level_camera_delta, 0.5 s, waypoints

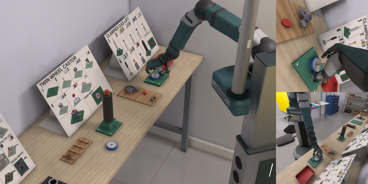R 88 1330 2023, 12 92 36, -94 -1 34, 42, tips 15 7 124, 15 84 125, 6 45 64. Base. Camera 1374, 0 59 81, 100 1 0

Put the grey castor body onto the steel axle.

R465447470483519515503t500498500i500504500m500499510 B500500500
